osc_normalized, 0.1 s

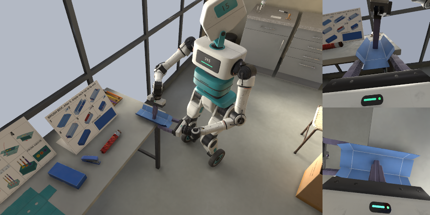R 521 -106 815, 20 7 -98, 36 -93 0, 0. L 495 -37 799, 34 -93 -14, -94 -34 0, 89. Base. Camera 1155 745 1919, -46 -56 -69, -77 63 0

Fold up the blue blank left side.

[0.000, 0.000, 0.000, 0.000, 0.000, 0.000, 1.00, 0.004, -0.008, 0.016, 0.003, -0.003, 0.002, -0.08, 0.000, 0.000, 0.000]
